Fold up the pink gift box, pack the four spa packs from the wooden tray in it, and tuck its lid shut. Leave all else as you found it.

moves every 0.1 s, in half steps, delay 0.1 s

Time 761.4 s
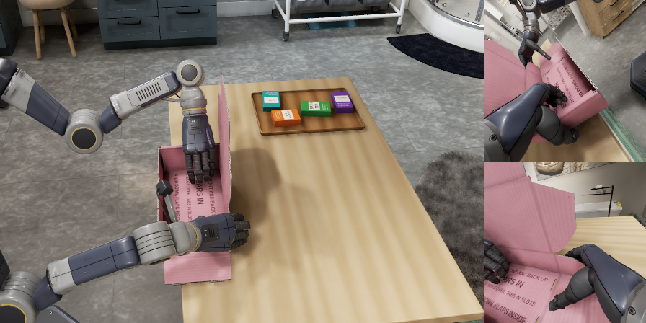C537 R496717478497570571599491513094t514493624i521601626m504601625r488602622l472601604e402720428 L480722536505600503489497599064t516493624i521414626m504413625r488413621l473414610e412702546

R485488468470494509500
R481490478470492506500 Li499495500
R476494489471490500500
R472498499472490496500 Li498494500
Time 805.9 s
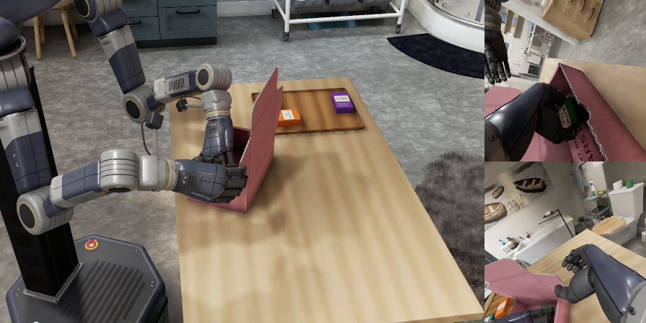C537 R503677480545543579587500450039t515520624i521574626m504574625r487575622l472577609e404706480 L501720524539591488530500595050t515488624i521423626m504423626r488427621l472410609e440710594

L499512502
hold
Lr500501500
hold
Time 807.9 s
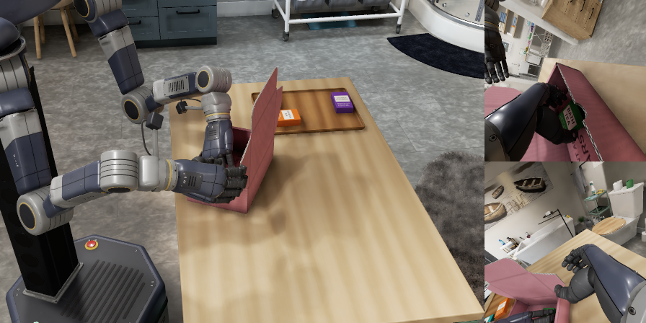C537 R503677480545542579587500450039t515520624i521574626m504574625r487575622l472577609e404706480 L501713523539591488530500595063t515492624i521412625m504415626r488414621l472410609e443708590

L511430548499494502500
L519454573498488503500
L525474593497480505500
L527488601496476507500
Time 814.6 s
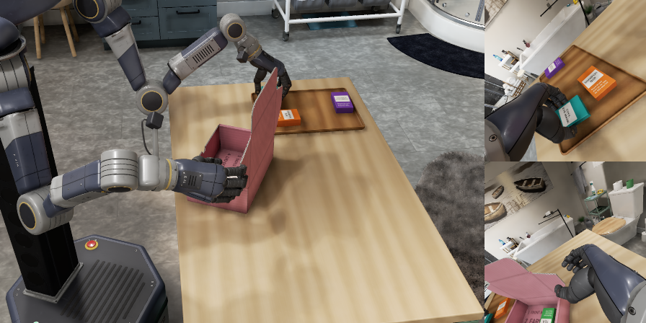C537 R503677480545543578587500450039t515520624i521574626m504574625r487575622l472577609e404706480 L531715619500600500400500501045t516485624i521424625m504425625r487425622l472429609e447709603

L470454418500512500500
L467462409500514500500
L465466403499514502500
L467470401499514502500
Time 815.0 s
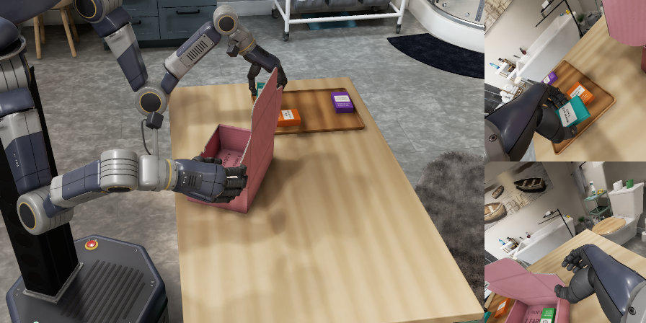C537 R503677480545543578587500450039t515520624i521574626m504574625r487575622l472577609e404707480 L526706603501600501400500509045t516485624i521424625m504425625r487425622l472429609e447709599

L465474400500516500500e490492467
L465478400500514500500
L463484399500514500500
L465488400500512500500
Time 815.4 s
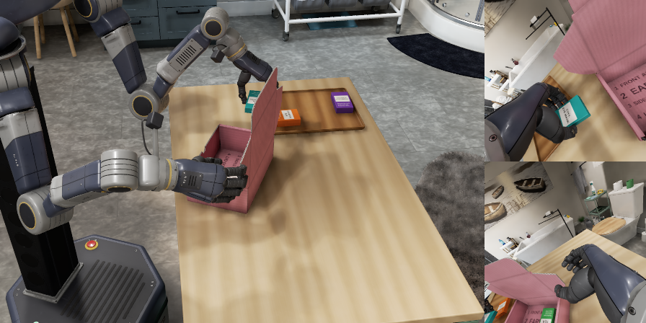C537 R503677480545543578587500450039t515520624i521574626m504574625r487575622l472577609e404706480 L519701581500600501402500520045t516485624i521424625m504425625r487425622l472429609e445708593

L463492399497510501500
L463496399497508501500t499488499r501502499
L462502401500508500500
L464508409500506500500
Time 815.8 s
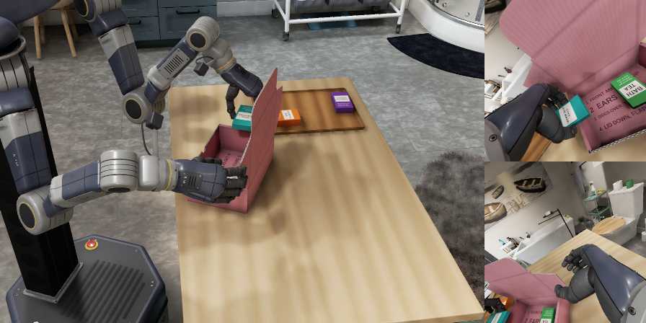C537 R503677480545542579587500450039t515520624i521574626m504574625r487575622l472577609e404706480 L512699558500600500404500527045t516485624i521425625m504425625r488425622l472429609e442707587

L471524431
L481542456
L491560485
L498572503
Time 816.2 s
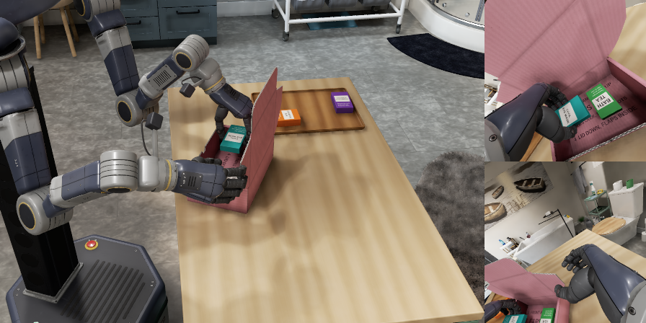C537 R503677480545542579587500450039t515520624i521574626m504574625r487575622l472577609e404706480 L506704542500600501405500530045t515485625i521425625m504425625r488425621l472429609e438707585

L501566510
L500554507
L499540504
L499528504
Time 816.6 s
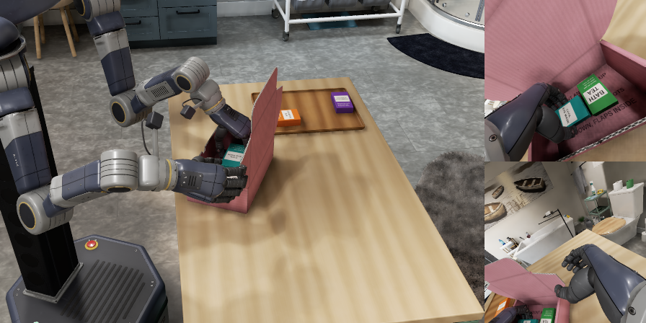C537 R503677480545543579587500450039t515520624i521574626m504574625r487575622l472577609e404706480 L506719542500600500405500530045t515485625i521425625m504425625r488425621l472429609e432712592

L499514502
L499504502
hold
hold
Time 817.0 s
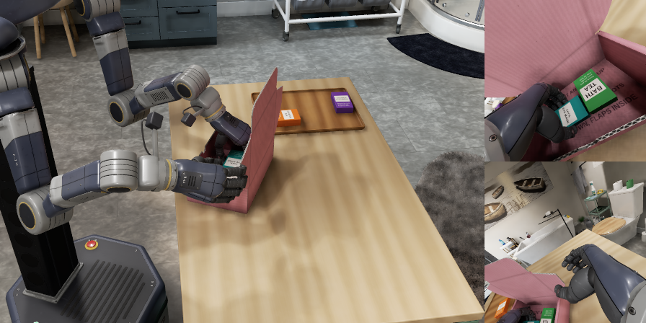C537 R503677480545542579587500450039t515520624i521574626m504574625r487575622l472577609e404706480 L506723542500600500405500530045t515485625i521425625m504425625r488425621l472429609e430713593

Lt500494500i500503500m500502500r500501500
Lt501500500i500501500m500501500r500501500
Lt500501500i500498500m500498500r500498500l500498500
Lt500502500i500497500m500497500r500497500l500497500
Lt500503500i500496500m500496500r500495500l500495500
Lt500507500i500491500m500491500r500491500l500488500
Lt500507500i500490500m500490500l501490500
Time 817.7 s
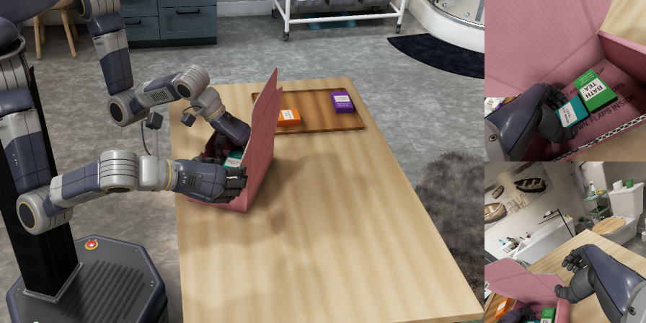C537 R503677480545542579587500450039t515520624i521574626m504574625r487575622l472577609e404706480 L506723542500600500405500530050t515488625i521422625m504422625r488422621l472426609e430713593

Li500491500m500491500
Lt500499500m500494500l501497500
Li500501500m500496500l500497500
L499498502l499497500
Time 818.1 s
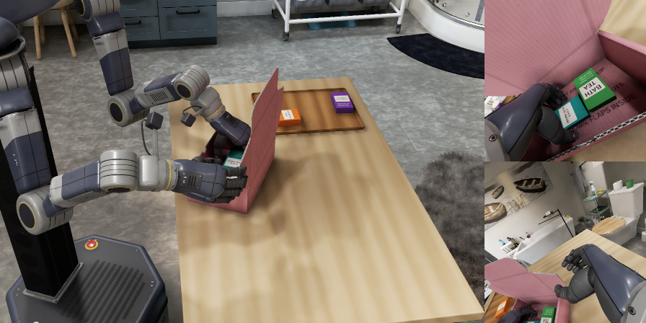C537 R503677480545542579587500450039t515520624i521574626m504574625r487575622l472577609e404706480 L506723542500600500405500530067t515494625i521412626m504412625r488415621l473414609e430713593

Lt500497500i500501500m500501500
L499496502t500493500i500502500m500504500
L499490502t500489499i500505500m500506500
L498470499t500490499i500506500m500505500
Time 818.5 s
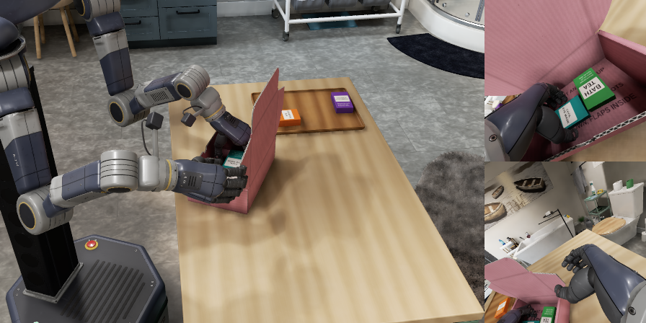C537 R503677480545542579587500450039t515520624i521574626m504574625r487575622l472577609e404706480 L506722542500600500405500530062t515490625i521414626m504413625r488415621l472412609e430713593

L498442496t500505500i500499500m500500501
L497424501m500498500
L501420513500502500500
L510432533500508500500
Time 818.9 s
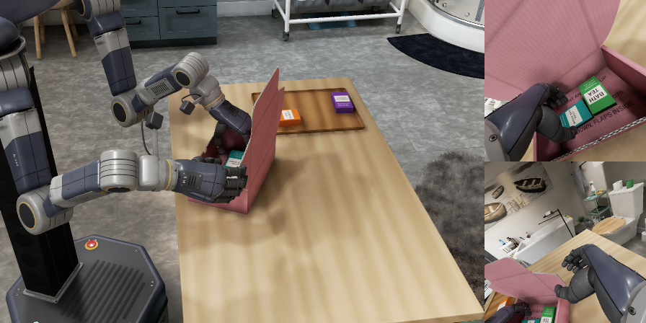C537 R503677480545542579587500450039t515520624i521574626m504574625r487575622l472577609e404706480 L505710542500600500405500530059t515490625i521415626m504415625r488415621l472412609e436709587

L519450558500516500500e528486490
L528468578500524500500t500501500
L528480588500528500500
L528490592500530500500
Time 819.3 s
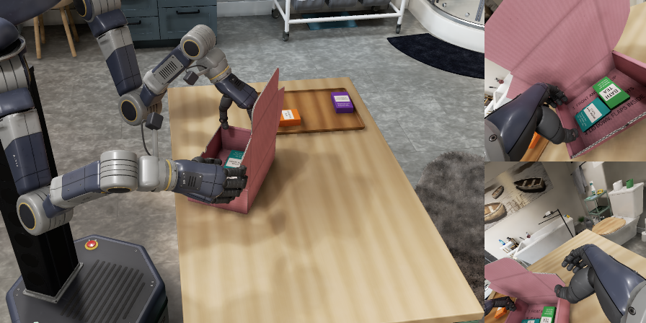C537 R503677480545542579587501450039t515520624i521574626m504574625r487575622l472577609e404707480 L509700553500600500409500541061t515491625i521415626m504415625r488415621l472412609e441707587

L526498591500532500500
L524504587500532500500
L522506584500530500500
L522508576500528500500
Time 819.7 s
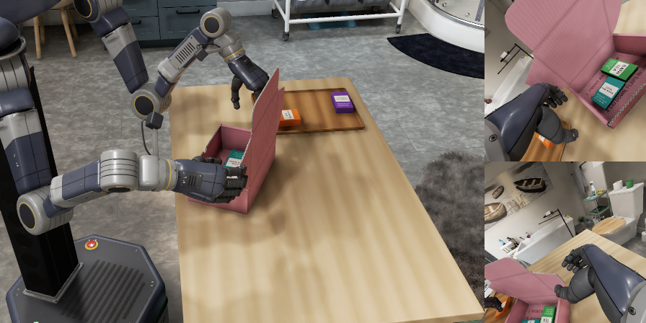C537 R503677480545542579587500450039t515520624i521574626m504574625r487575622l472577609e404706480 L516700574500600500422500563062t515492625i521415626m504415625r488415621l472412609e449706595

L524510566500528500500
L526510555500530500500
L531508544500530500500
L536508533500532500500
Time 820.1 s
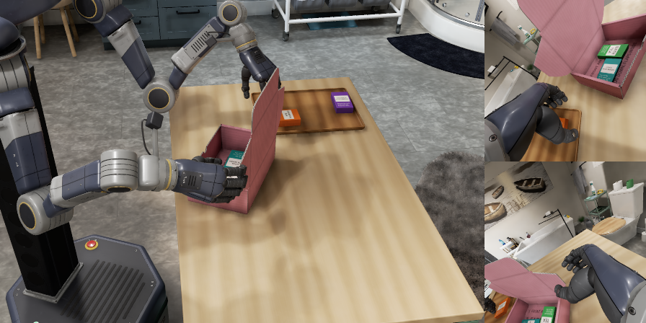C537 R503677480545543578587500450039t515520624i521574626m504574625r487575622l472577609e404706480 L521702587500600500436500577062t515492625i521415626m504415625r488415621l472412609e454704599

L538508525500534500500
L539508521501534498500
L540508519501532498500
L538506515500530500500
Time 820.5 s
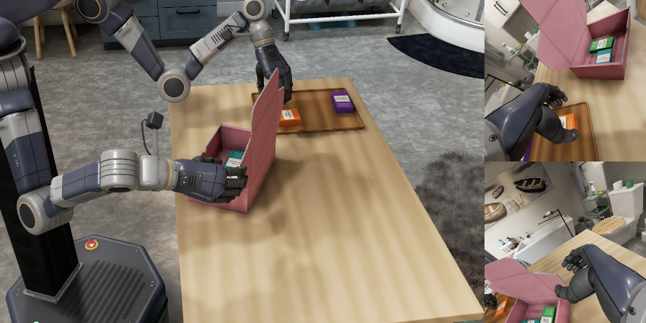C537 R503677480545543578587500450039t515520624i521574626m504574625r487575622l472577609e404707480 L529704593500600500457500590062t515492625i521415626m504415625r488415621l472412609e463699604

L534506513500528500500
L531506511501526498500
L528504509501522498500
L517502507498514499500
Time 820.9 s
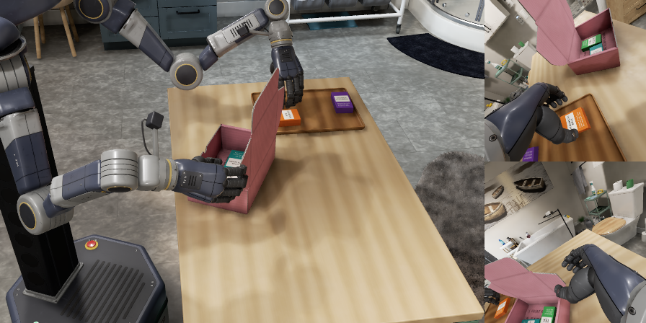C537 R503677480545543578587500450039t515520624i521574626m504574625r487575622l472577609e404707480 L537705596500600500478500598062t515492625i521415626m504415625r488415621l472412609e471691608

L505500503498506499500
hold
hold
hold
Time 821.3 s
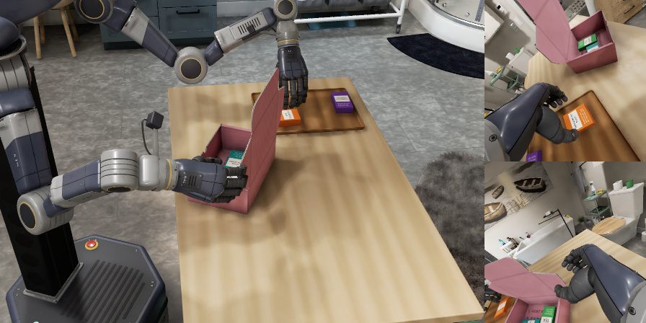C537 R503677480545543578587500450039t515520624i521574626m504574625r487575622l472577609e404707480 L540706596500600500485500599062t515492625i521415626m504415625r488415621l472412609e473688610

hold
L497528501t500505500i500495500m500495500r500494500l501497499
L496554499
L496560499l500497499
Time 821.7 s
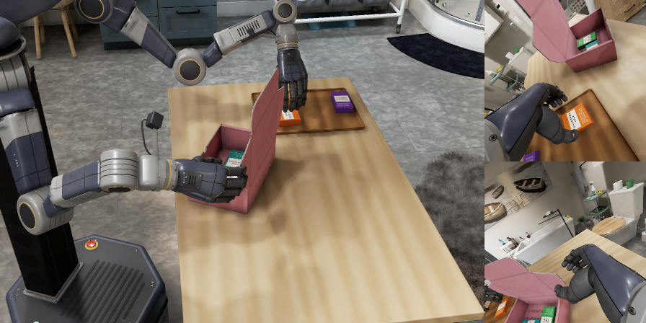C537 R503677480545543578587500450039t515520624i521574626m504574625r487575622l472577609e404707480 L540710596500600500485500599067t515494625i521412626m504412625r488411621l473410609e473689610

L496550499
L497542501l500499500
L497532501l500499500
L497516501
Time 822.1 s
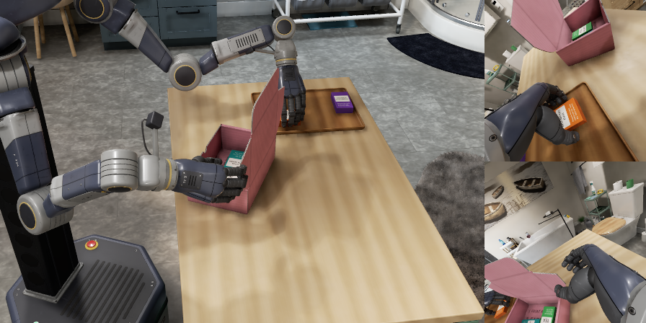C537 R503677480545543578587500450039t515520624i521574626m504574625r487575622l472577609e404707480 L539721596500600500485500599071t515496625i521410626m504410625r488409621l472408608e469694610

hold
L499498502
hold
Lt500497500i500504500m500504500r500505500l500504501
Lt500496500m500505500r500506500l500505501
Li500505500m500505500r500506500l500506501
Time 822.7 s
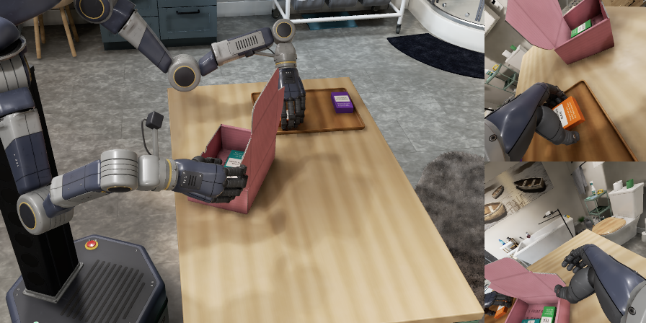C537 R503677480545543578587500450039t515520624i521574626m504574625r487575622l472577609e404707480 L539722596500600500485500599066t515494625i521413626m504413625r488413621l472412609e468695610

Lt500496500i500505500m500505500r500505500l500505500
Lt500496500i500505500m500505500r500505500l500505500
Li500505500m500505500r500505500l500504500
Lt500496500i500505500m500505500r500505500l500504500
